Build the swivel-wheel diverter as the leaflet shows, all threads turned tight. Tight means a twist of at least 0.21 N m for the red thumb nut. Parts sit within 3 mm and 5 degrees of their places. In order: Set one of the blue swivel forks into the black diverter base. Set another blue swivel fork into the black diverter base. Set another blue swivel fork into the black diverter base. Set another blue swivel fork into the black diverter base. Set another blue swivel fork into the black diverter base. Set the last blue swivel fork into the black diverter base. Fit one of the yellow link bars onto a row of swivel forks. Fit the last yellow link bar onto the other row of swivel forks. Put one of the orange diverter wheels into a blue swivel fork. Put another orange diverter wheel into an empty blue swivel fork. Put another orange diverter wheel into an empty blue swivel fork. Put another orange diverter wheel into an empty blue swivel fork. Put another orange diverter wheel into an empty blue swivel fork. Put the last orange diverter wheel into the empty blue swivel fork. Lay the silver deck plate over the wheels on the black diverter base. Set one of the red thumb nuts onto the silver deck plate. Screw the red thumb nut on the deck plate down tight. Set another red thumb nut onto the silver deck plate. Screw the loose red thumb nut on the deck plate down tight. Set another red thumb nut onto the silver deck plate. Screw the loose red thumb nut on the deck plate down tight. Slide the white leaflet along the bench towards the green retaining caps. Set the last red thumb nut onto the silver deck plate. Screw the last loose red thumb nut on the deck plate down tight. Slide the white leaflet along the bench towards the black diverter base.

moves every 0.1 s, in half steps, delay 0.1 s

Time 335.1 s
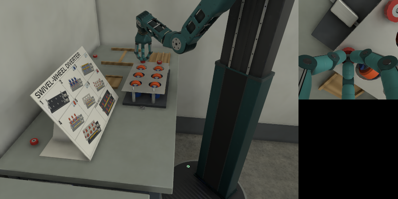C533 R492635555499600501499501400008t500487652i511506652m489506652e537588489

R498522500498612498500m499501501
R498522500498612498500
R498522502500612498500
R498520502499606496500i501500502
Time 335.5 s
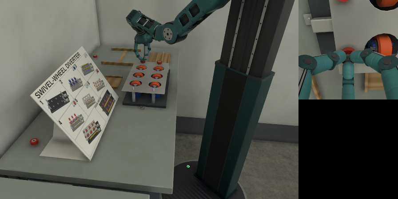C533 R492635555498600500428498431008t500487652i511506651m490506651e528580495

R500506502499568496500m498501502
R501494504499520496500i501501503
R501492504500462498500
R502494500502418500500
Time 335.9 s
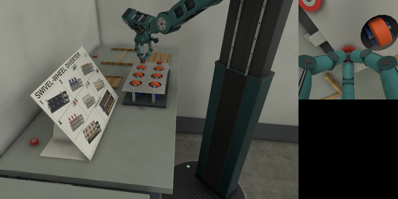C533 R492635555499600500409499459009t500487652i511507653m489507653e522571501

R505498495502398500500i500500499
R503498495502394500500m500500499
R502498498502392500500
R500500502502390500500
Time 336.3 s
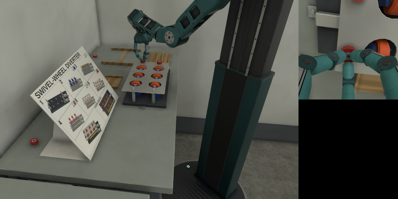C533 R492634555499600500460500408009t500487652i511507653m488507653e530583493

R501502504500392500500
R502504502500400500500
R504514499502436500500
R502526498502482500500
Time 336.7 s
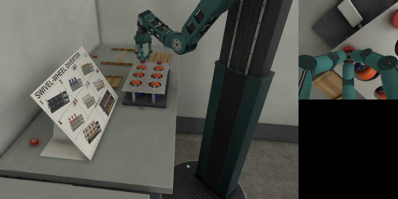C533 R492635555500600500532500405010t500487652i511507653m488507652e539589489

R500524498500540500500
R500524498498584500500i500500501m501500501
R498524498496606499500
R498522498498612498500
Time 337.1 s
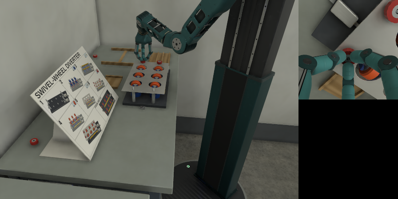C533 R493635555499600501499501400009t500487652i511506652m488507652e537588489

R498524500498612498500
R498524500498612498500
R496524503500612498500i500500502
R498520502499604496500m500500502
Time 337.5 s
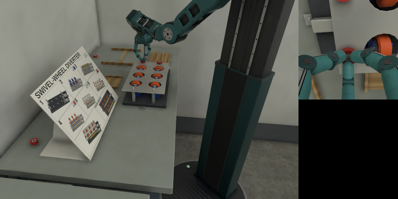C533 R492635555498600500428499431008t500487652i511506651m490506652e528580495

R500508502499568496500
R500496502499522496500m498501502
R500494502500464498500
R502496500502418500500
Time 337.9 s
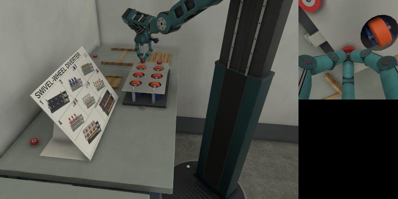C533 R492635555499600500409499459008t500487652i511506653m490506653e522571501

R506496497502396500500m499500499
R503496495502392500500i500500499
R502498500502392500500
R500502502502392500500
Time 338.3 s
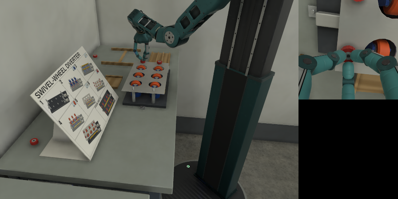C533 R492634555499600500460500408009t500487652i511506653m489506652e530583493

R500502502500392500500
R502504502500398500500
R504514501502434500500
R502526500502482500500
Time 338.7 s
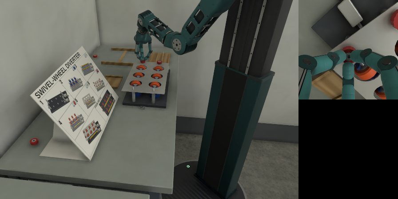C533 R492635555500600500532500405009t500487652i511506653m489507652e539589489

R502524498500540500500
R500524498498584498500
R500524498496606499500
R498522498498612498500
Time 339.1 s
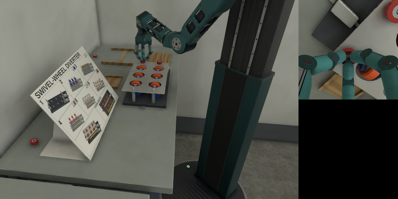C533 R493635555499600501499501400009t500487652i511506651m489507652e537588489

R498522498498612498500i500500502m500500502
R498522500500612498500
R496522501500612498500m500500502
R498522502499606496500
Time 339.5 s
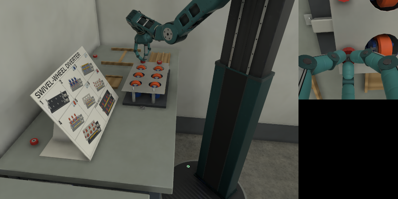C533 R492635555498600501428499430008t500487652i511506651m490506652e528580495

R500522502499570496500
Ri502501503m497502503
hold
R502522502500502498500i503501503m496502503
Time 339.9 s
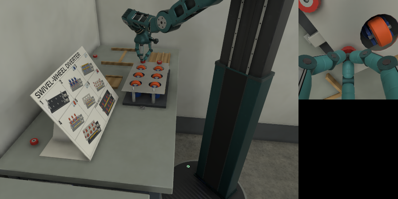C533 R492635555499600501407499464006t500487652i510506652m492505652e521570502

Rm495503502
R502520502
R502508502i504502503m494503503
R502494502500494498500m494504503
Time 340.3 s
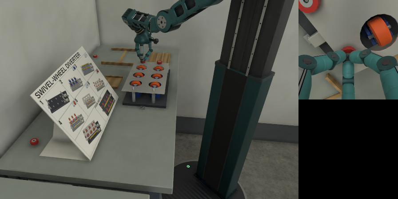C533 R492635555499600500407499464006t500487652i509505652m491505652e521570502

R502494502500458498500
R502496500502420498500i503502502
R503498495502400500500i500500499m502499499
R503498495502396500500m503498498
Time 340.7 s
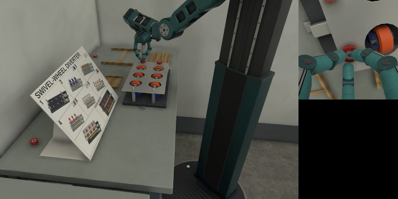C533 R492635555500600500427499431013t500487652i513508655m486508654e525576498

R504498499502396500500i498499498
R502500502502394500500
R500502502500394500500
R500504502502402500500
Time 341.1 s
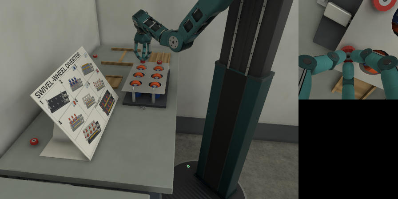C533 R492634555500600500496500400010t500487652i511507653m488507653e535587490

R502514500502438500500
R502526500500482500500
R502524498498538500500
R502524498498582500500
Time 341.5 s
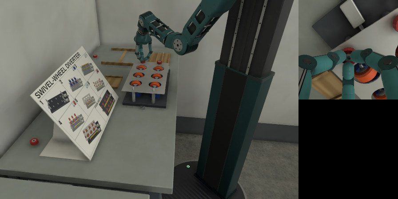C533 R492635555499600501528501404009t500487652i511506652m489507652e539590488

R500522500498604498500
R500522500497610496500
R498522500497610496500i502501502m500500502
R498522502500608498500
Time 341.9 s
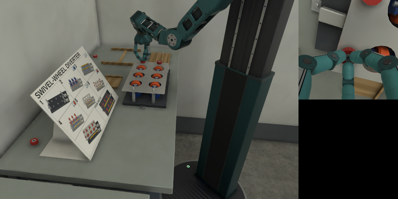C533 R492636555499600500458500409008t500487652i510506651m490506651e532585491

R500522502500608498500i502501503
R502518502499602496500m498501503
R502506502499566496500m497502502
R502494502499520496500m496502502
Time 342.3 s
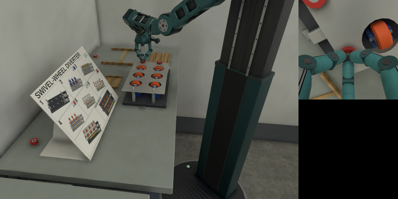C533 R492635555499600501409499459006t500487652i510506652m491505652e523572500

R502494502500464498500i503502502m496502502
R502496500500422500500i502501502m498501501
R503496495502400500500i500500499m501500499
R503496495502396500500
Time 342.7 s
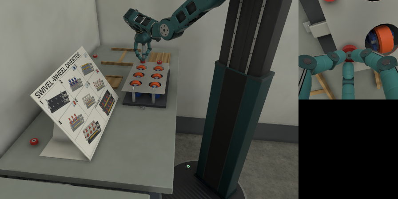C533 R492635555499600499427499432011t500487652i512507654m488507654e525577498

R502500498502394500500
R502502502502394500500
R502502502502396500500
R502502502502402500500
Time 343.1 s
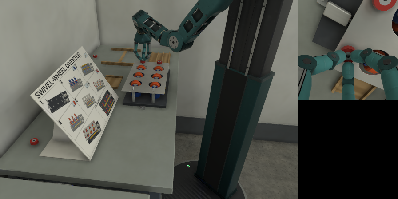C533 R492634555499600500495500400009t500487652i512507653m489506652e535587490

R502514500502438500500
R502526500500482500500
R502524500498538500500
R500524500498582498500i499500501
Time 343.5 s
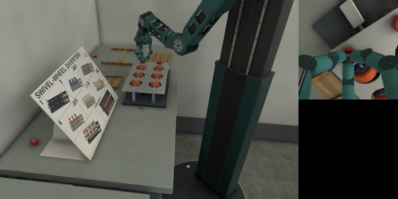C533 R492635555499600501528501404009t500487652i511506652m489506652e540590488

R498522500498604498500
R498522500498608498500
R498522500498608498500m500500502
R496522503500610498500i501501502
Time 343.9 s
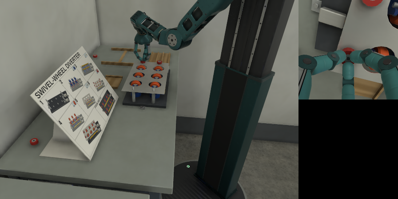C533 R493636555499600500458500409008t500487652i511506651m489506651e532585491

R496522503500610498500
R498520502499602496500m498501502
R500506502499566496500
R502494502500520498500i502501503m496502503
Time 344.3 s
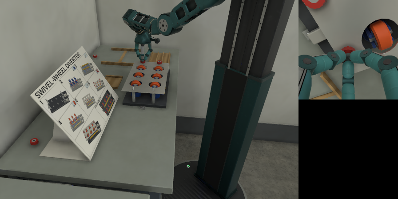C533 R492635555499600500409499459007t500487652i510506651m491505652e523572500

R502492502500464498500
R502494500500422498500m497502501
R504496497502400500500i500500499m500500499
R504498497502394500500i499499499
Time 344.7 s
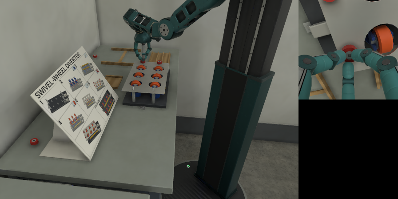C533 R492635555500600499427499432011t500487652i512507654m488507654e525576498

R504500497502394500500i499499499
R500502500502394500500
R500502502500396500500
R502502502500402500500
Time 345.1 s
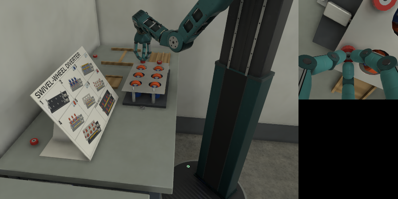C533 R492635555500600500496500400009t500487652i511507653m489507653e535587490

R502514500502438500500
R502526500502484500500
R502524500500538500500
R502524500498582498500
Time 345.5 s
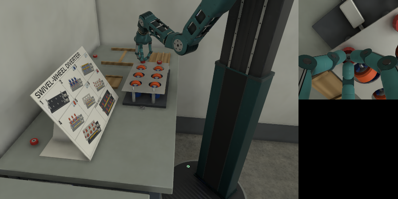C533 R492635555499600501528502404009t500487652i511506652m488507652e539590488

R500524500496604499500
R498524500498608498500m500500501
R498522500498608498500i502501501
R498522502500608498500
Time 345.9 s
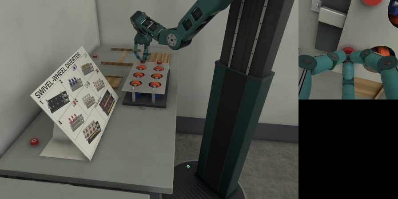C533 R492636555499600500458500409008t500487652i510506651m489506652e532585491

R500522502499610496500i502501502
R500520502499602496500
R502520502499566496500
R504520501499528496500i503502503m497502503
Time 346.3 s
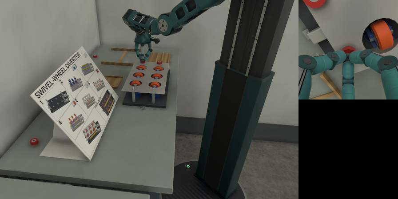C533 R492636555499600501409499459006t500487652i510505651m492505651e523572500

R504520499t500500501i504502504m496502504
Rm495503504
R504518499t500497501i508505504m491505504
R502506500t500490501i515508504m484509503
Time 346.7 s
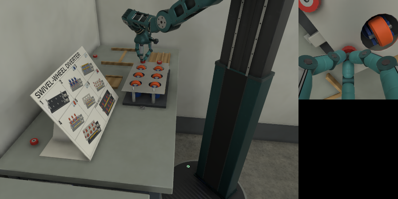C533 R492636555499600501407499464005t500487653i509505651m492505652e521569502

R502494500498494498500t500483500i521512503m478513502
R502492500500460498500i522513502m478513501
R502494498502422500500t500495499i511506500m493504499
R503496495502402500500t500501500i499499499m503499499
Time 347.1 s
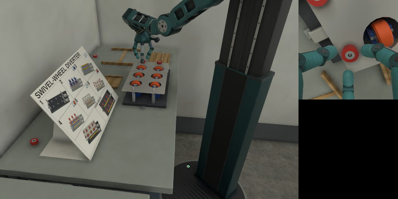C533 R492635556500600500416499446047t500471653i529517654m471517653e523573500

R503496495502398500500t500502500i494497499m506497500
R504500499502398500500i494497499
R502502502500398498500m502499500
R500502502500396498500
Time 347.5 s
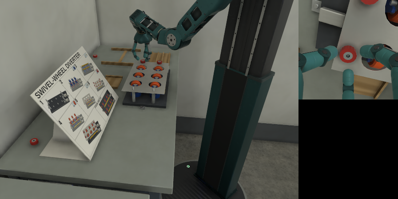C533 R492634555499600500474500403038t500473653i524514653m476514653e532585491

R500502502502404500500
R502512500502438502500
R502520500
R502522500
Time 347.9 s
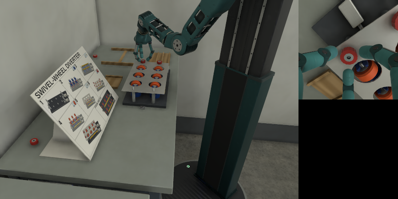C533 R492636555500600501529501404038t500473653i523514653m476514653e539590488

R500514500
hold
R500502500
hold
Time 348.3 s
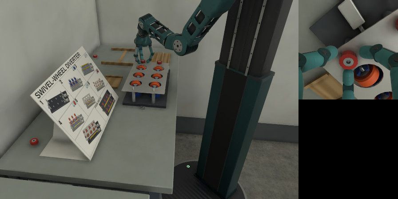C533 R492638555499600500529501404038t500473653i523514653m476514653e540590488

hold
Rt500503500i497498500m503498500
Rt500509500i492495500m508495500
Rt500507500i494497500m506496500
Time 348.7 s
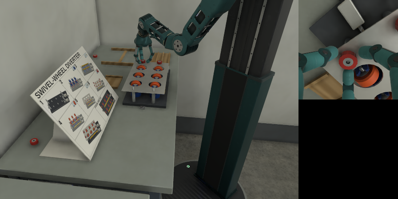C533 R492638555499600501529501404034t500475653i522513653m478513653e540590488

Rt500509496i488493494m512493494
Rt500518490i477487485m524486484
Rt500522487i472484480m529483479
R502498500500506500500t500521489i474485482m528484481
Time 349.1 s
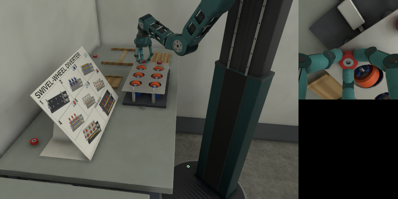C533 R492639555500600500529500404021t500482651i516509651m482510652e540590488

R502498500500544500500
R500498498500586500500
R500498498500608500500t500521488i473485481m530482479
R500498500500612500500t500524486i470483477m533481475
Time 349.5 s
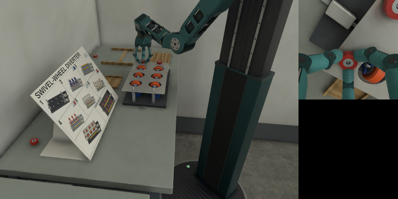C533 R492639555499600500489500401020t500482651i515509651m482510652e537588489

R498498500500614500500t500527483i467481473m536479471
R498496500500610500500t500528482i465480471m538478468
R498496502500586500500m538478469
R498496502500560498500t500527483
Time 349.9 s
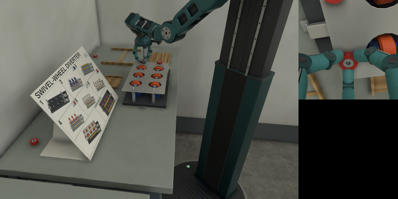C533 R493639555499600500423500437020t500483650i515509651m482510652e527579496

R499496504500532500500
R499496504500514500500
hold
hold
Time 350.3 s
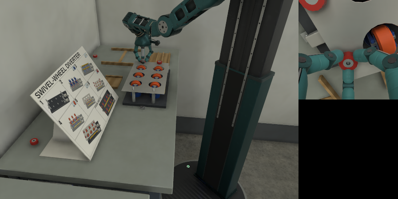C533 R493639554500600500413500452020t500483650i515509651m482510652e523574499

Rt500521488i473485480m531482478
Rt500507497i490494495m512493495
Rt500499500i500500501m500500501
Rt500499500i501500500m499500500
Rt500498499i501500499m499500499
Rt500498500i500500499m499500499
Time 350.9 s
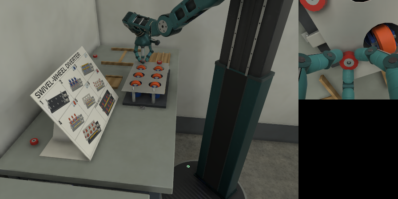C533 R493638555500600501412501452025t500482651i518510652m480512653e523573500

Rt500496500i501501499m498501499
Rm498501499
Ri500500498m498501500
hold
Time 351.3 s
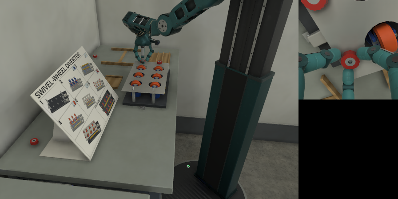C533 R493638555500600501412500453030t500478650i520512652m478513652e523573500

hold
hold
R500496500
R500480498
R503464495500496500500
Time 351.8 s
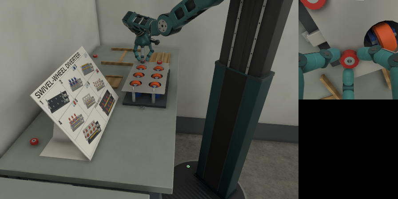C533 R492638555500600500412500453031t500477650i520512650m477513652e523573500

R518464475500488500500t500499501i501501501
R537470453500478500500t500497501i502501501
R552484434500470500500t500497501i503502501
R558496423498466500500t500497501i502501501
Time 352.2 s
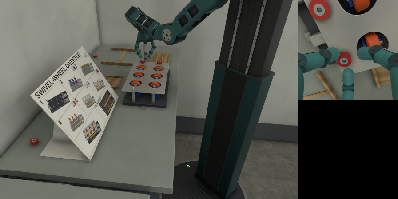C533 R497630549499600501417500444033t500476651i521512651m477513652e528581494

R558504423498464498500i502501501
R555504428500462498500
R555504428500462500500
R554506426500464500500
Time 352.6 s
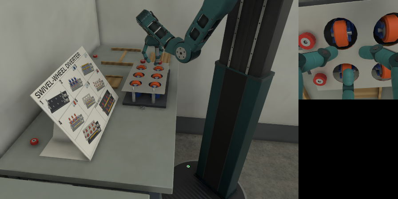C533 R509631533500600501435500424036t500473652i523513652m477513652e541594479

R556504425500466498500
R557504427500468498500
R546502439498474500500
R533502456498484500500
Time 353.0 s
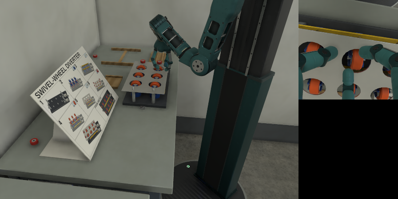C533 R521632518500600501456501410036t500473652i523514652m477513652e557601464

R518502477500492500500
R505502491
hold
hold
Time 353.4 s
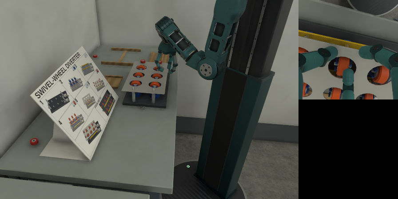C533 R524632513500600501461501408036t500473652i523514652m477513652e563603458

hold
B493500500
B481500500
B466500500
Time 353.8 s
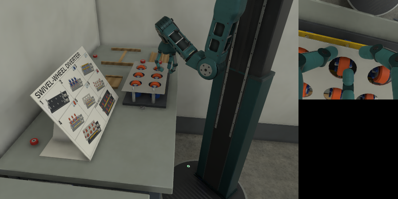C533 R524632514500600501461501408036t500473652i523514652m477513652e563602459

B454500500
B444500500
B439500500
B438500501
